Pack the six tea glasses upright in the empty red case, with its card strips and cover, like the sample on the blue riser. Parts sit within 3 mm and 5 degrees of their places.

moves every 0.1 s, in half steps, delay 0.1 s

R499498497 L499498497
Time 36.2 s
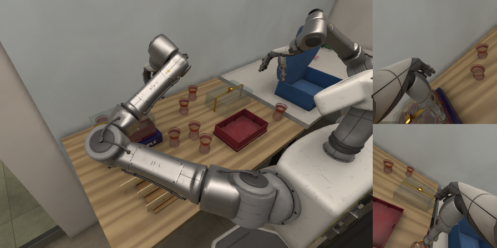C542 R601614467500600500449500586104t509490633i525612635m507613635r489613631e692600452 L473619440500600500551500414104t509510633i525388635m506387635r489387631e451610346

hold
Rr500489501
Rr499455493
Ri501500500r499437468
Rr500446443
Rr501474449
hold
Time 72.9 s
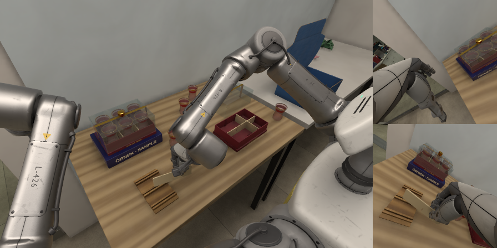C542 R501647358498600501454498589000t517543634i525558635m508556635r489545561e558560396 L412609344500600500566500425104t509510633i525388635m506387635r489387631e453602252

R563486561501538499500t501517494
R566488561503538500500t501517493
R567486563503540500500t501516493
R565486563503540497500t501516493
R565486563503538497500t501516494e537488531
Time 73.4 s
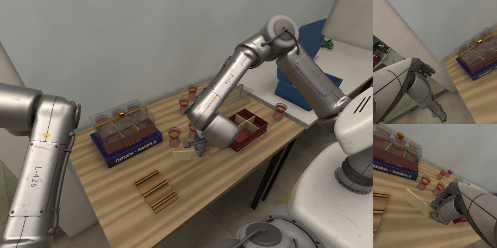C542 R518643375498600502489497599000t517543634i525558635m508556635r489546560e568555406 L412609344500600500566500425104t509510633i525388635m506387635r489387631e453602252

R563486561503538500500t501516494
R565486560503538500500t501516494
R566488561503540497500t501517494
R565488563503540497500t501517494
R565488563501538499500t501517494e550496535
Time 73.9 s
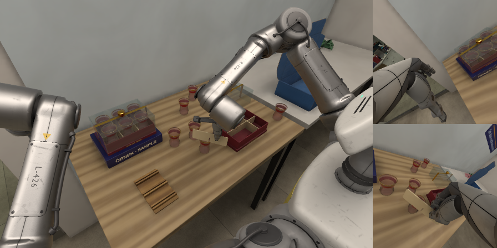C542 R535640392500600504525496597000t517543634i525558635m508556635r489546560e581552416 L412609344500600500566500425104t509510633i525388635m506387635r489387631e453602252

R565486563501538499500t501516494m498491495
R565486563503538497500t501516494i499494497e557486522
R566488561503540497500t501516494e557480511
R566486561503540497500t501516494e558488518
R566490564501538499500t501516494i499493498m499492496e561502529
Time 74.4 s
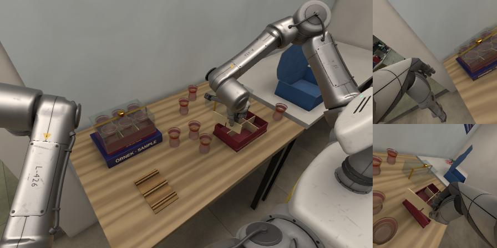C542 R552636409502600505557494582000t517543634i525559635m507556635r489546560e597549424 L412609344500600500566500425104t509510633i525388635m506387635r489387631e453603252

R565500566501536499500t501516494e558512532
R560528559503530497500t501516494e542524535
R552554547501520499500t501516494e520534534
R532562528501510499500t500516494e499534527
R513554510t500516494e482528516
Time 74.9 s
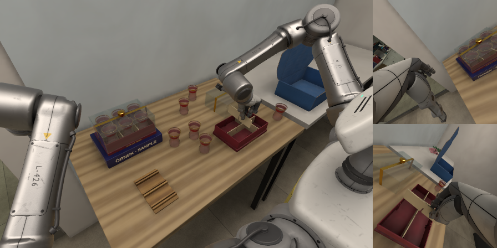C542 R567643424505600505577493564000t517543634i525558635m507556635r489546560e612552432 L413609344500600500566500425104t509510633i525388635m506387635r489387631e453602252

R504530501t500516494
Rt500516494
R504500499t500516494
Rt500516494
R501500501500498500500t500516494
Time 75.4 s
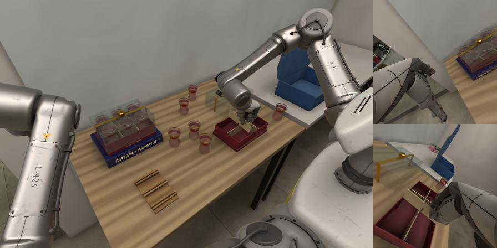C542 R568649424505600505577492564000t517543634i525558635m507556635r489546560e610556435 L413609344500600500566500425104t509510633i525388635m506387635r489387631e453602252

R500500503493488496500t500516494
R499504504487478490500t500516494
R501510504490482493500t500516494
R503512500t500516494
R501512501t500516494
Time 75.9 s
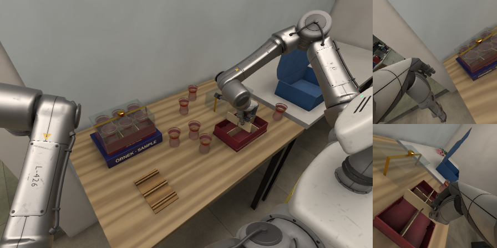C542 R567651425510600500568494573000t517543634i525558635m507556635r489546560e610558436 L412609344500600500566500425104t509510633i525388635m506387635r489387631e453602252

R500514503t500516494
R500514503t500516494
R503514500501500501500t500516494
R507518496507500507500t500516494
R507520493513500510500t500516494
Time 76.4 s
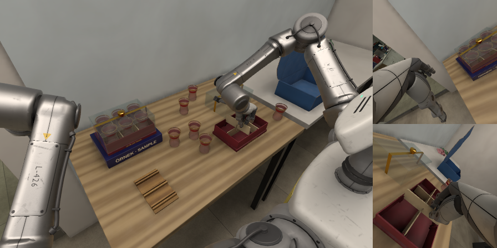C542 R567655425509600501569493572000t517543634i525558635m507556635r489546560e608560437 L412609344500600500566500425104t509510633i525388635m506387635r489387631e453602252

R506512494510500507500t499516494
Rt499516494
Rt499516494
Rt499516494
R503502500t499512496i499495498m500494497
R503516500t500504499i500498499m500498499
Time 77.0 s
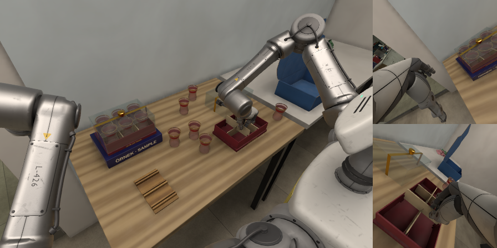C542 R567658425505600506569492572000t517543634i525558635m507556635r489546560e606560436 L412609344500600500566500425104t509510633i525388635m506387635r489387631e453602252

R503530500t500499500i500501500m500501500
R503530500
R503520500t500499500i500501500m500501500
R504508499i500501500m500501500
R504502499t500497500i500503500m500503500
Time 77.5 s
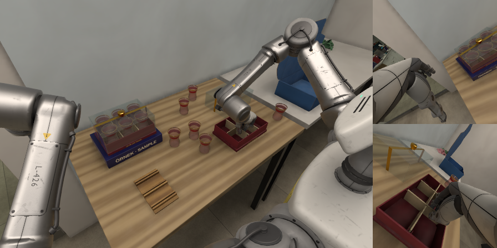C542 R567664425505600506569492572002t517541634i526560635m507558636r489546560e603564438 L412609344500600500566500425104t509510633i525388635m506387635r489387631e453602252

Rt499494500i500506500m500508500r500499503
Ri500505500r500498506
Rt500497500i500503500r500497507
Rr500498507
hold
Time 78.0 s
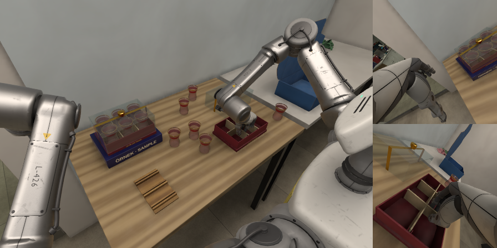C542 R568664425505600506569492572014t516535634i526566635m507566636r489544567e603564438 L412609344500600500566500425104t509510633i525388635m506387635r489387631e453602252

Rr500500503
hold
hold
R503478500t499497500i500503500m500503500e507484493
R501456499t499493500i500507500m500507500e517470488
R494440494499496501500t498490500i500510500m500510500
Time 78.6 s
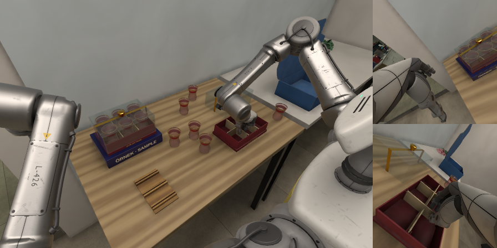C542 R567661425505600506569492572017t516534634i526567635m507567636r489543571e604563437 L412609344500600500566500425104t509510633i525388635m506387635r489387631e453602252

R486434492499490501500t498489500i500511500m500511500
R467436485499480501500t498489500i500511500m500511500
R449442475499470501500t498489500i500511500m500511500
R436460468496466501500t498489500i500511500m500511500
R429478464496468501500t498489499i500511500m500511499e456488474
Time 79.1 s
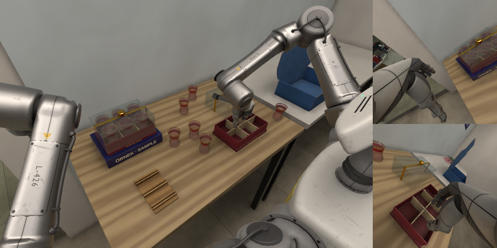C542 R558645420503600505555494583050t513518634i526584635m507584636r489543571e607554432 L412609344500600500566500425104t509510633i525388635m506387635r489387631e453602252

R426490464497468503500t498489499i500511500m500511499e449492472
R425492463497466503500m500507500
R425494463494466503500
R425498463494466503500
R430508466497470503500
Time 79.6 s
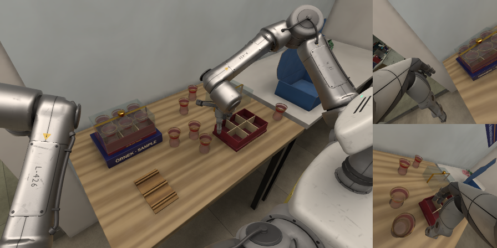C542 R536642410501600501526498596075t511505634i526597635m507597635r489543571e594552425 L412609344500600500566500425104t509510633i525388635m506387635r489387631e453602252

R437520470497474503500
R460532481497484503500
R483540492e470520496
R499526499
hold
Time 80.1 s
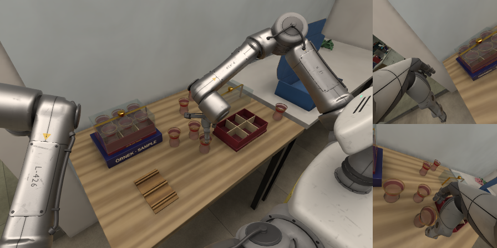C542 R524650404500600500511500599075t511505634i526597635m507597635r489543571e583557422 L412609344500600500566500425104t509510633i525388635m506387635r489387631e453602252

hold
R503498500500500500500
hold
R503504500t501504500i500498500m500498500
R503522500t501507500i500495500m500495500
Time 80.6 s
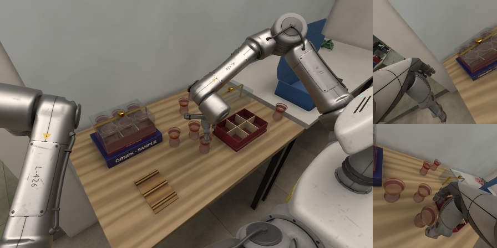C542 R524650404500600500511500599075t511505634i526597635m507597635r489543571e582557422 L412609344500600500566500425104t509510633i525388635m506387635r489387631e453602252

R503542500500498500500i500495500
R503542500t501506500i500495500m500495500
R503530500t501505500i500495500m500495500
R503514500i500495500m500495500
Rt501504501i500495500m500495500
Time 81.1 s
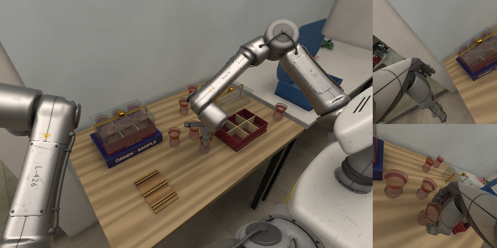C542 R524659404500600500510500600058t513514634i526589635m507589635r489543571e579562423 L412609344500600500566500425104t509510633i525388635m506387635r489387631e453602252

Rt501504501i500495500m500495500
Ri500495500m500495500
Rt501504500i500495500m500495500
Rt501504500i500495500m500495500
Rt500500499i500495500m500495500
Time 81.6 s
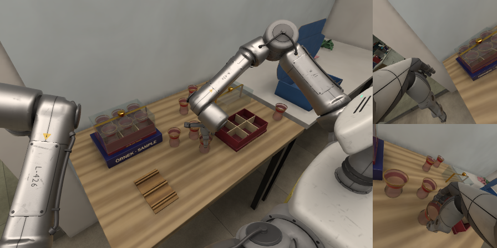C542 R524659404500600500510500600047t513519634i526582635m507582636r489543571e578562423 L412609344500600500566500425104t509510633i525388635m506387635r489387631e453602252

Rt500502499i500499500m500499499
Rt501508499i500499500m500498499r500500499
Rt501514498i499498499m500497498r500500497
Rt501513498i499496499m500495499
Rt501512499i499494499m500493499r500500497
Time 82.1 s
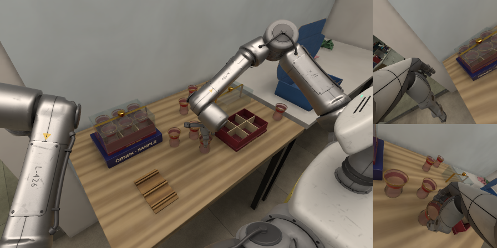C542 R524659404500600500510500600044t514521634i526581635m507581635r489543569e578562423 L412609344500600500566500425104t509510633i525388635m506387635r489387631e453602252

Rt500511498r500500497
Rt500510498r500500497
Rt500511498r500501497
Rt500511498r500501497
R503494500t500512498r500501497
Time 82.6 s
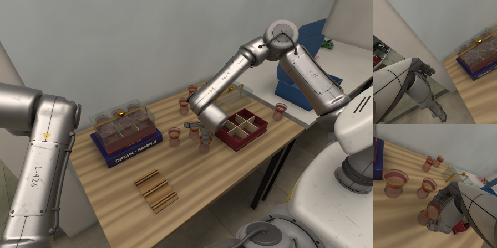C542 R524659404500600500510500600044t514520634i526580635m507581636r489544564e578562423 L412609344500600500566500425104t509510633i525388635m506387635r489387631e453602252

R506478500t500512498r500501497
R509458503t500512498
R520438508t500511498r500501498
R534426516t500511498r500502499
R558432529t500511498
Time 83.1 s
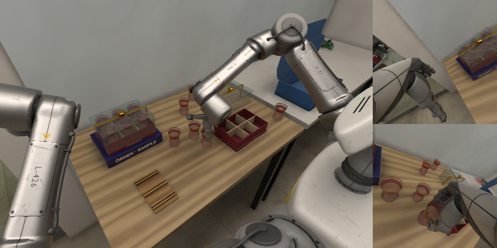C542 R527648406500600500510500600044t514520634i526580635m507581636r489546561e584557423 L412609344500600500566500425104t509510633i525388635m506387635r489387631e453602252

R578446543t500511498e592468523
R590462548t500512498
R594474550t500512498
R595482551t500511498
R597482552t500511498
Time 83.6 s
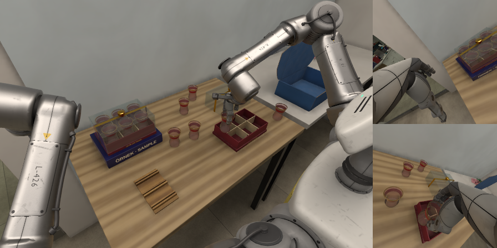C542 R549637418499600500510501600044t514520634i526580635m507581636r489547560e611550430 L413609344500600500566500425104t509510633i525388635m506387635r489387631e453602252

R597482552t500511499e618508514
R597482552t500511499e622512504
R595480551t500511499
R595486551t500512498
R590508548t500512498
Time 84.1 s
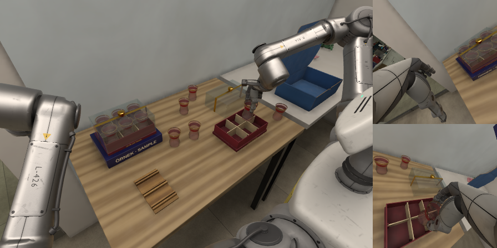C542 R574632432499600499510501600044t514520634i526580635m507581636r489547560e646554434 L412609344500600500566500425104t509510633i525388635m506387635r489387631e453602252

R578530543501502499500t500512498
R551544528t500512498
R524546510t500512498
R507530501t500512498
Rt500511498
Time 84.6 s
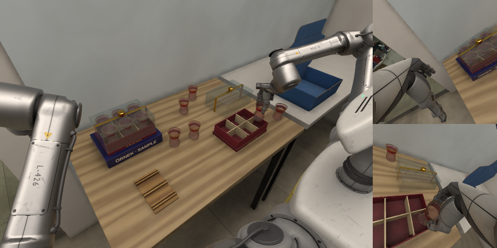C542 R589642440500600500510500599044t514520634i526580635m507581636r489547560e667565434 L413609344500600500566500425104t509510633i525388635m506387635r489387631e453603252

Rt500511498
Rt500511498
R503502500t500512498
R503520500t500512498e487498504
R501538499t500511498i500495499m499494498e480500509
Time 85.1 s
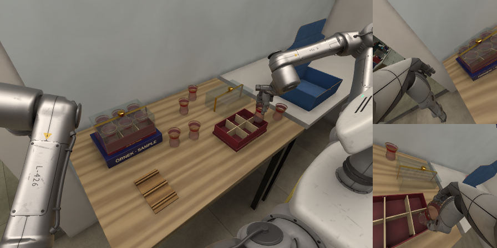C542 R589643440500600500511500599044t514520634i526580635m507581636r489547560e666565435 L413609344500600500566500425104t509510633i525388635m506387635r489387631e453602252

R501544499t500511498e476506513
R501544499t500511498
R501534499t500512498m500494498
R504522499t500512498
R503510500t500512498
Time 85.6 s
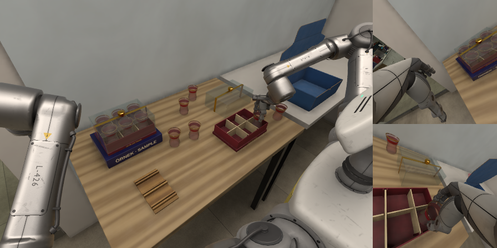C542 R589654440500600500510500599044t514520634i526579635m506580635r489547560e661567438 L413609344500600500566500425104t509510633i525388635m506387635r489387631e453603252

Rt499512498
R501498499t499512499
Rt499512499
Rt500509499i499497500m500495499
R501500499t500503499i500499500m500498500
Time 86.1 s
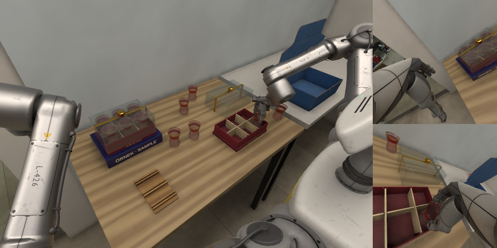C542 R589655440500600500511500599044t514520634i526579635m507580635r489547560e660567438 L413609344500600500566500425104t509510633i525388635m506387635r489387631e453603252

R501502499t500500499i500501500m500501500
Rt500499500
Ri500501500m500501500
Rt500499500i500501500m500501500
Rt500498500i500503500m500503500
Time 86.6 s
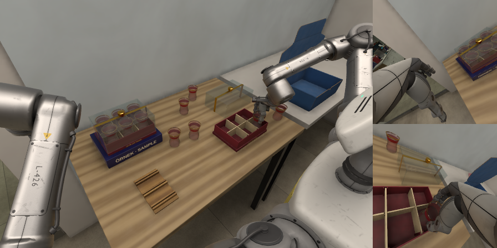C542 R589656440500600500511500599048t513518634i526581635m507582635r489547560e660567439 L413609344500600500566500425104t509510633i525388635m506387635r489387631e453603252

Rt499494500i500507500m500506500r500499503
Rt499492500i500510500m500509500r500497507
Rr500497507
Rr500498507
hold
Rr500500503
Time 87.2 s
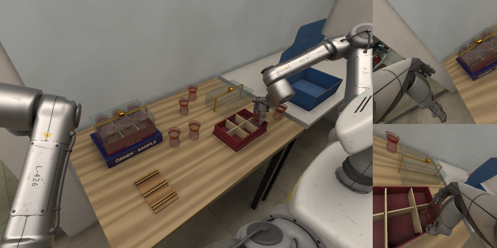C542 R589656440500600500511500599065t512510634i526591635m507591635r489544568e660567439 L413609344500600500566500425104t509510633i525388635m506387635r489387631e453603252

R503496500t500499500i499501500m500501500
R501478499t499496500i499505500m500505500r500500501
R499454499
R490436496
R476428493e491470486
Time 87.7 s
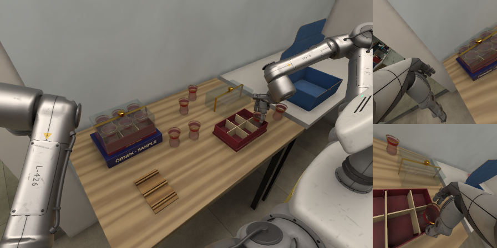C542 R588651440500600500510500599072t511507634i525595635m507595635r489544571e662566437 L413609344500600500566500425104t509510633i525388635m506387635r489387631e453603252

R452434489e455460492
R426448484
R409472481
R402490480
R402498480e384478499
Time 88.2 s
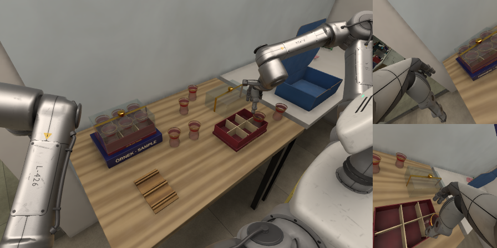C542 R572636437500600500511500599074t511506634i525596635m507596635r489544571e647557436 L413609344500600500566500425104t509510633i525388635m506387635r489387631e453602252

R405500480
R404498479
R404500479
R405500480
R404500482e404506479
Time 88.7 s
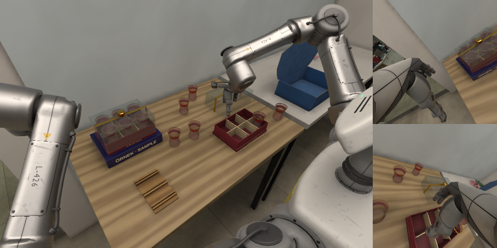C542 R545636431501600500511500599074t511506634i525596635m507596635r489544571e617553434 L412609344500600500566500425104t509510633i525388635m506387635r489387631e453602252

R404504482e405510474
R408510480e409518476
R421532484e415530481
R436552488
R463558495
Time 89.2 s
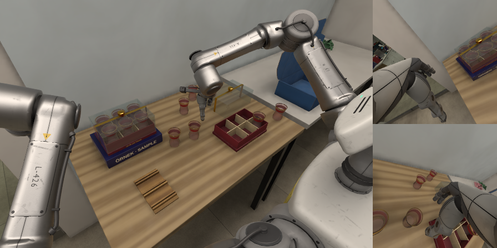C542 R518639425501600500511500599074t511506634i525596635m507596635r489544571e591557428 L412609344500600500566500425104t509510633i525388635m506387635r489387631e453602252

R487550499
R501530501
R504508501
hold
hold
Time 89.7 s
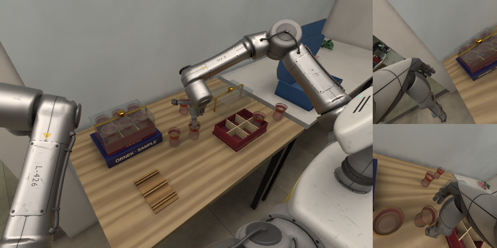C542 R513650425500600500511500599074t511506634i525596635m507596635r489544571e584563427 L413609344500600500566500425104t509510633i525388635m506387635r489387631e453602252

R503522503t500501500i500498500m500498500
R503544503t501505500i500495500m500495500
R504542501i500495500
R503530500i500495500m500495500
R504514499t501504500i500495500m500495500
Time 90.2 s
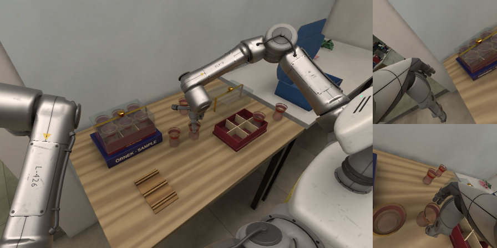C542 R513657425500600500511500599067t512509634i525592635m507593635r489544571e582567428 L412609344500600500566500425104t509510633i525388635m506387635r489387631e453602252

Rt501504500i500495500m500495500
Rt501504500i500495500m500495500
Rt501504500i500495500m500495500
Rt501504500i500495500m500495500
Rt501504500i500495500m500495500
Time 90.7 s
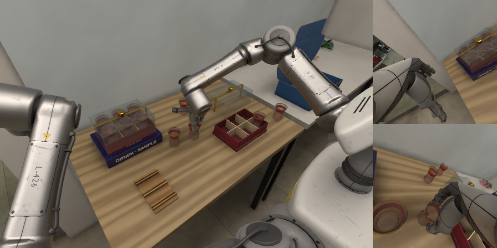C542 R513659425500600500510500599054t513515634i525585635m507585635r489544571e581568429 L412609344500600500566500425104t509510633i525388635m506387635r489387631e453602252

Rt501504500i500495500m500495500
Rt501504500i500495500m500495500
Rt500499500i500495500m501500500
Rt500504500i500499500m500499500
Rt501509499i500498500m500497499r500500498
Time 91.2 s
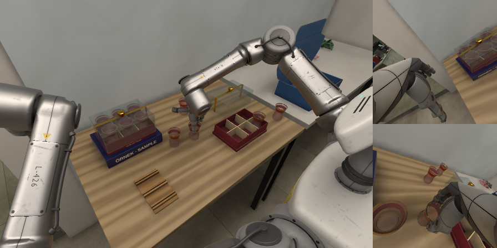C542 R513659425500600500510500599047t513516634i525579636m507580636r489544571e581568429 L412609344500600500566500425104t509510633i525388635m506387635r489387631e453602252

Rt501514498i500497499m500494498r500500497
Rt501512498r500500497
Rt501513498i499493498m500493498r500500497
Rt501512498i499493499r500500497
Rt501512498r500500497
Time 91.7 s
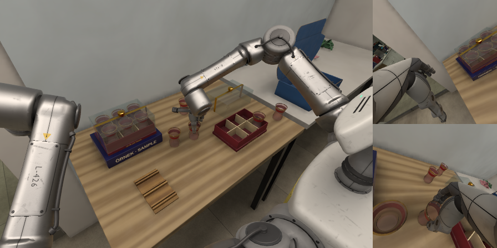C542 R513659425500600500510500599044t513519634i526579635m507580635r489544567e581568429 L412609344500600500566500425104t509510633i525388635m506387635r489387631e453602252

R503494500t501512498r500501497
R503478500t501512498r500501497
R508458500t501512499r500501497
R521436501500498500500t501512499r500501497
R537424499500496500500t501512499
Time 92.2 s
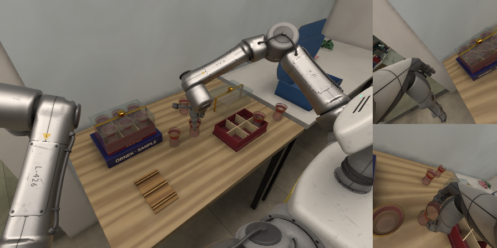C542 R514653425500600500510500599044t513519634i526579635m507580635r489545562e583565429 L412609344500600500566500425104t509510633i525388635m506387635r489387631e453602252

R561426503501494501500t501513498r500501498e568452505
R584438506500494500500t501513498r500501499
R598454506499494499500t501513498
R605466507499494499500t501513498
R605470507500494500500t501513498
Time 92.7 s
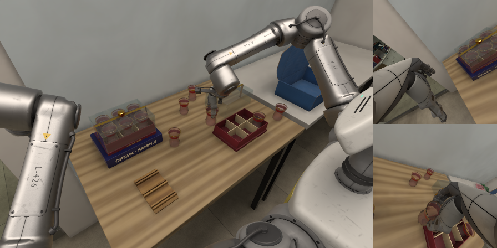C542 R534636426499600500505500600044t513519634i526579635m507579635r489546560e604554431 L413609344500600500566500425104t509510633i525388635m506387635r489387631e453602252

R605472507499494499500t501513498
R606472506500492497500t501513498e612494505
R608474507500492497500t501513498e617498500
R606476506499494499500t501513498
R600484506499496499500t501513498m500494499
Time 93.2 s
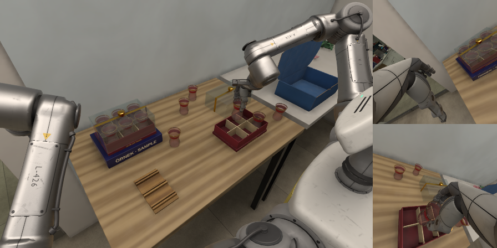C542 R562629428499600500497500600044t513519634i526579635m507579635r489546560e636551433 L412609344500600500566500425104t509510633i525388635m506387635r489387631e453602252

R572510506t501513498
R540532502t501513498
R516526501t501512498
Rt501512498
Rt501512498
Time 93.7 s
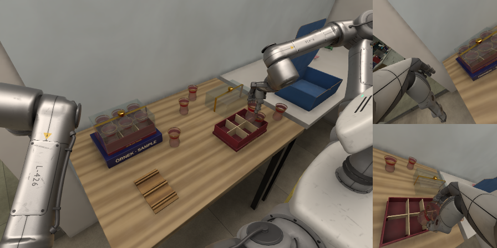C542 R575633429499600500496500600044t513519634i526579635m507580636r489546560e654556434 L412609344500600500566500425104t509510633i525388635m506387635r489387631e453603252

Rt501513498
Rt501513498
Rt501512498
R503512500t501512498
R503534500t501512498
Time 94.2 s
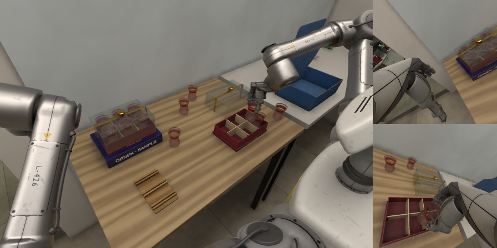C542 R575633429500600500496500600044t513519634i526579635m507580636r489546560e654556434 L413609344500600500566500425104t509510633i525388635m506387635r489387631e453602252

R503552500t501513498e472508512
R503564500t501513498
R501564499t501512498
R504558499t501512498
R504546499t501512498
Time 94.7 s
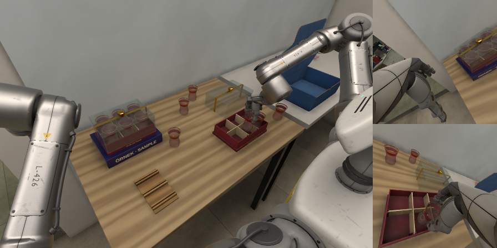C542 R575648429500600500496500600044t513519634i526579635m507580636r489546560e647560438 L412609344500600500566500425104t509510633i525388635m506387635r489387631e453602252

R503532500t501512498
R501518499t501512498
R501506499t501513498
R504500499t501513498
Rt501512498
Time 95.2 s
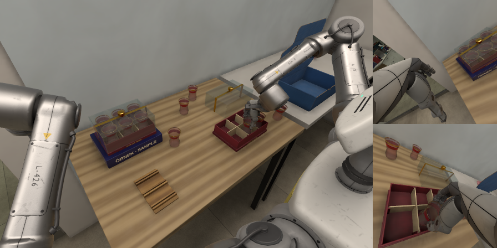C542 R575655429500600500496500600044t513519634i526579635m507580636r489546560e642563441 L412609344500600500566500425104t509510633i525388635m506387635r489387631e453602252

Rt501512498
Rt501512498
Rt501509499i499495499m500495499
R503502500t500503500i500498500m500498500
Rt500499500i500501500m500501500
hold
Ri500501500m500501500
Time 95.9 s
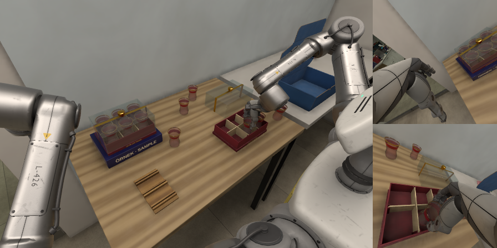C542 R575655429500600500496500600046t513517634i526580636m507580636r489546560e642563441 L412609344500600500566500425104t509510633i525388635m506387635r489387631e453602252

Rt500499500i500501500m500501500
R501500499t500497500i500503500m500503500
Rt499493500i500508500m500508500r500499503
Rt499492500i500510500m500510500r500498506
Ri500509500r500498508
Rt500498500r500498507
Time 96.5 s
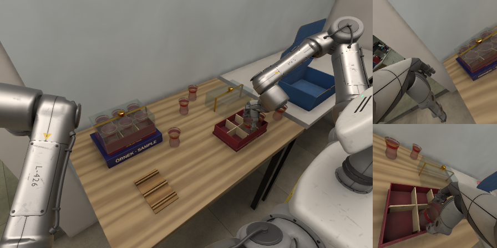C542 R575655429500600500496500600060t512512634i526587636m507588636r489545563e642563441 L412609344500600500566500425104t509510633i525388635m506387635r489387631e453602252

Ri500502500r500499505
hold
R503496500t500499500i500501500m500502500
R503476500t499496500i500504500m500505500r500500501
R506452503e528480483
